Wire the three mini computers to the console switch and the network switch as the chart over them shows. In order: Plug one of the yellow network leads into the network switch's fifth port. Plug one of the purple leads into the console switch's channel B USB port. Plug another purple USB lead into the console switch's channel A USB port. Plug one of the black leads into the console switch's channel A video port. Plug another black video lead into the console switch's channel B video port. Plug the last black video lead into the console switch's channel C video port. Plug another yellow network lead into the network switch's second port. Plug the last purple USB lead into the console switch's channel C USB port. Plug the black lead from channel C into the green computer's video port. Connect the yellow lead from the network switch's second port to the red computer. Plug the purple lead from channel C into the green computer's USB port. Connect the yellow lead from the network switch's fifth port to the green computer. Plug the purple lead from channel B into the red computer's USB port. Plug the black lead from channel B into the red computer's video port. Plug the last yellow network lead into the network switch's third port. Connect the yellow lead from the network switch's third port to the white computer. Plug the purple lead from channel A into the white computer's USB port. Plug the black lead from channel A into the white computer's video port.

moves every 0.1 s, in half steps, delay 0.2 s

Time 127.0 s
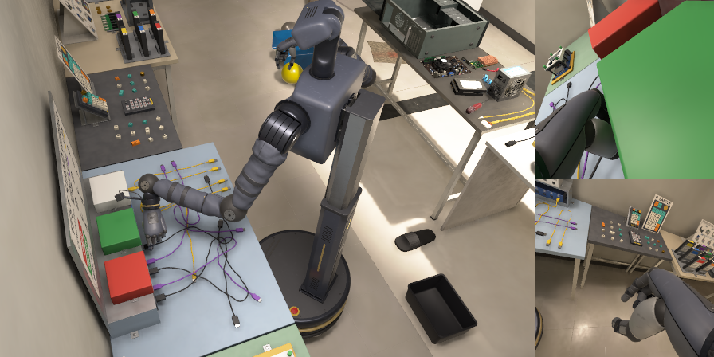C547 R532782673498598480400500509016t515525625i515569626m507543574r490540566l478539560e616775649 L409844480489599490468506595004t513464623i515436626m506455562r490457556l478458551e483800487

hold
hold
hold
hold
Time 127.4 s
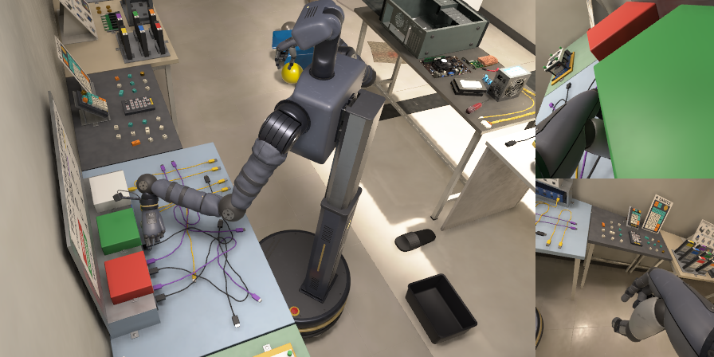C547 R532782673498598480400500509016t515525625i515569626m507543574r490540566l478539560e616775649 L408843480489599490468506595003t513464623i515435626m506455562r490457556l478458551e482799488

hold
L490500500500500502500t503485495i503519494
L496500500500500500500t501500500i500501500
L498502500t500501500i500498500
L498502502t500502500i500498500
Lt500504500i500498500
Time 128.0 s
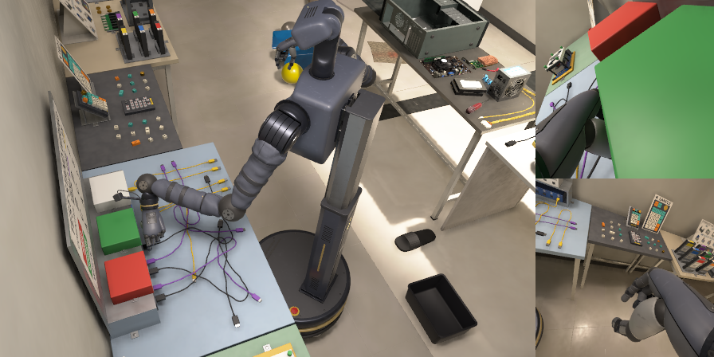C547 R532782673498598480400500509016t515525625i515569626m507543574r490540566l478539560e616775649 L408843480489599490468506594005t513465623i515435626m506455562r490457556l478458551e482799488

L502498502t500508500i500496499m500500502r500501502l500501501
L504492502t501508501m500503504r500504504l501502505
L508484502t502506501i501499499m500502508r500501505l500501504
L518474505500508500500i501502500m500502508r500501503l501502504
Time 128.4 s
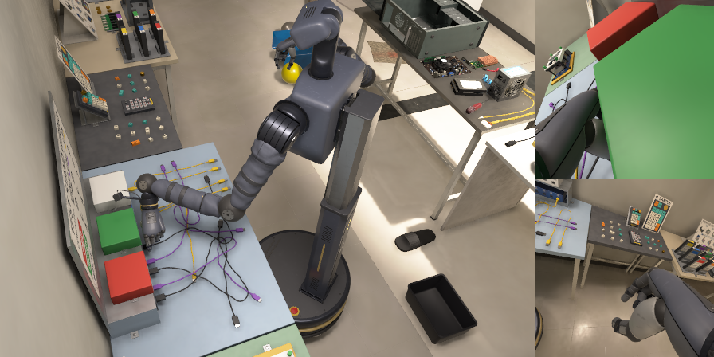C547 R532782673498598480400500509016t515525625i515569626m507543574r490540566l478539560e616775649 L408843480489599490468506595011t513469623i515430626m506455563r490457556l478459551e482799488

L530464511500520500500i500502500m500500506r500499504l501501504e537514484
L543456516500534500500i500502500m500500502l501501504e557518482
L551456524500544500500m500499502r500499503e569518477
L552466536502554498500r500500502e579518485
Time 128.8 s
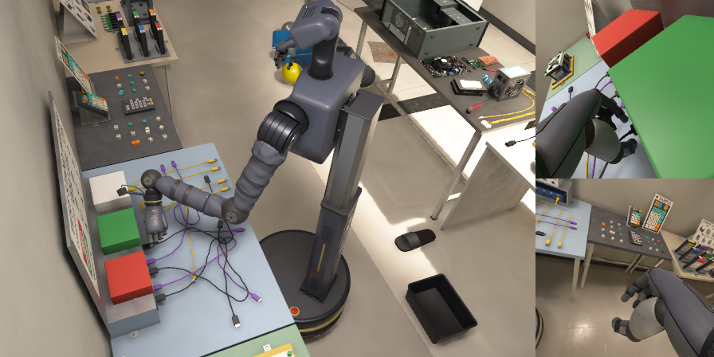C547 R531782673499598480400500509016t515525625i515569626m507543574r490540566l478539560e616775649 L413837482488599491478506597016t515475624i515430626m507457572r490459562l479461557e490802484

L548480544502562498500l500500501e586518498
L542492550500566498500r500501501e579510485
L538498554500566498500m500500501r500501501e564498461
L536500555502564498500e552488450
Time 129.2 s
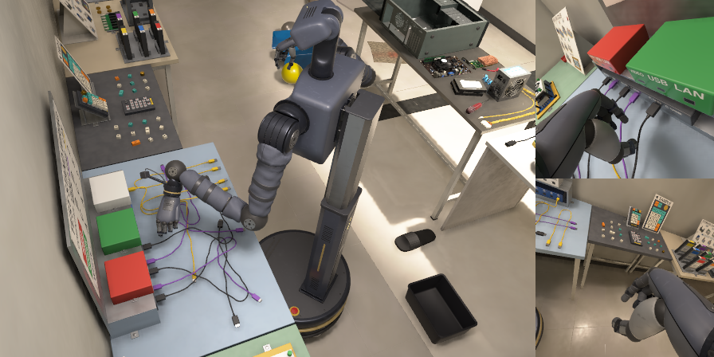C547 R532782673499598480400500509016t515525625i515569626m507543574r490540566l478539560e616775649 L423830490486599498520505598016t515475624i515431626m507457573r490459565l479461559e507805481

L536500555502564498500e546484444
L538500554500566498500r500500501e538480442
L536500555500564498500e528476441
L536502557502564498500e517472439
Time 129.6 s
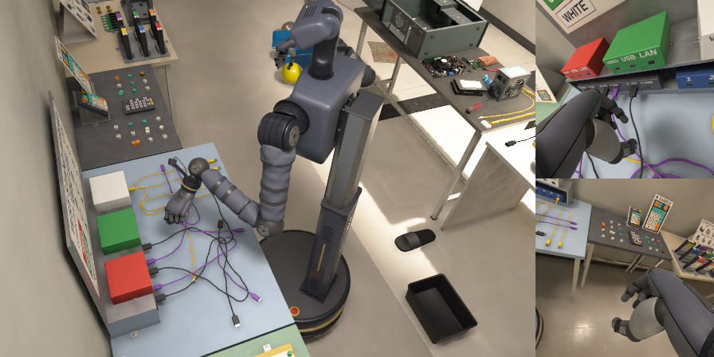C547 R532782673499598480400500509016t515525625i515569626m507543574r490540566l478539560e616775649 L432830502488599504564505577016t515475624i515431626m507457574r490460566l479461560e517802470

L536502557502566498500e509468440
L536502555500566498500e500466442
L536502555500564498500e490466446
L534504557500564498500e478466451
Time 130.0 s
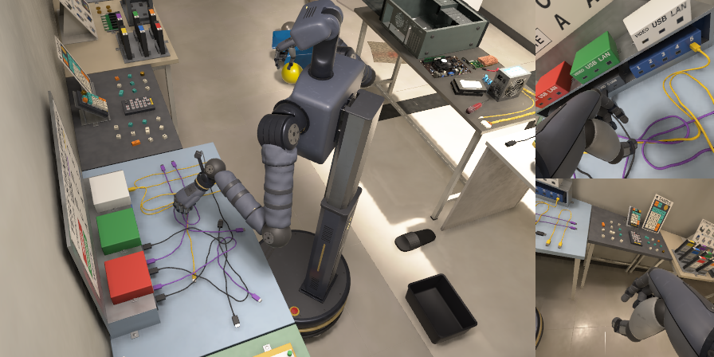C547 R532782673498598480400500509016t515525625i515569626m507543574r490540566l478539560e616775649 L439830513492599508590504543016t515475624i515431626m507457574r490460566l479461560e519797460

L534504557500564498500e468466455
L534504557500566498500e458466460
L534506557500566498500e451468466
L534506557500564500500e443472474
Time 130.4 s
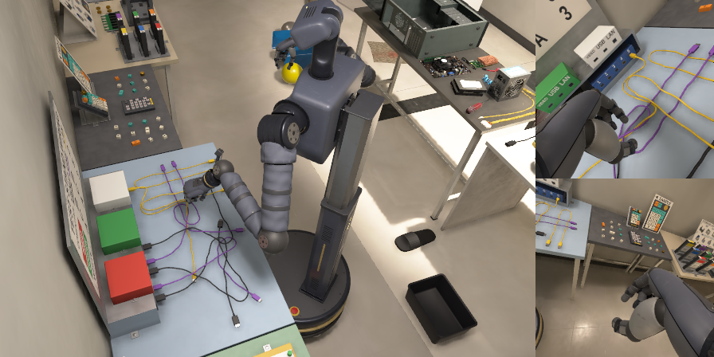C547 R532782673498598480400500509016t515525625i515569626m507543574r490540566l478539560e616775649 L447831525498600509600503496016t515475624i515431626m507457574r490460566l479461560e515790450

L534506557500564500500e437476485
L534506557498566498500
L532506557498564498500
L530508553500560500500
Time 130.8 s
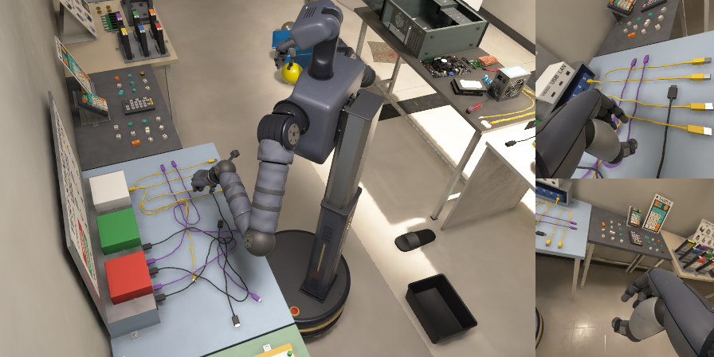C547 R532782673498598480400500509016t515525625i515569626m507543574r490540566l478539560e616775649 L457832539503600507583502444016t515475624i515431626m507457574r490460566l479461560e499784445

L526516549500554500500
L520536535500540500500
L511552524500526500500
L505550512500514500500
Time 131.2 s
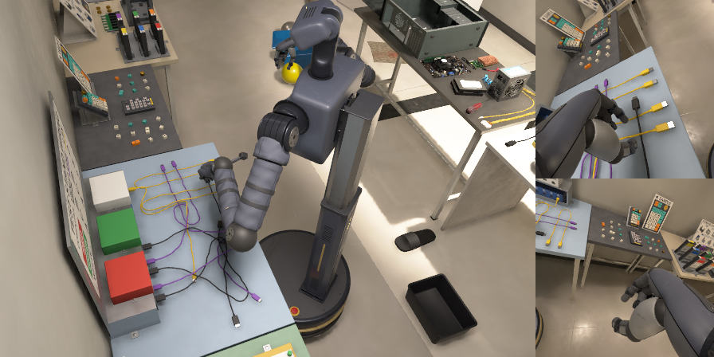C547 R532782673498598480400500509016t515525625i515569626m507543574r490540566l478539560e616775649 L464835550506600504551501414016t515475624i515431626m507457574r490460566l479461560e489783449

L500536504
L500520500
hold
hold
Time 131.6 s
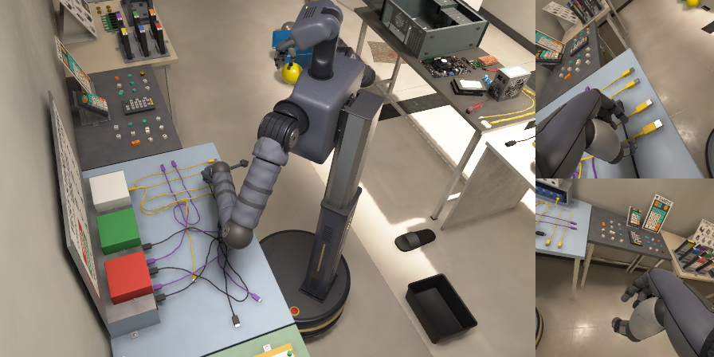C547 R532782673498598480400500509016t515525625i515569626m507543574r490540566l478539560e616775649 L466845552506600503544500410016t515475624i515431626m507457574r490460566l479461560e489785451

hold
L506504504t501497499i500503499r500500499
L514510507500502500500t501493499i501508499m500500498r500500498l500499498
L518512509498504500500t501498500i500502500m499500500r500501500l501500500
L518512509498504500500t500496499i500504499m500500499r500500499l500500499
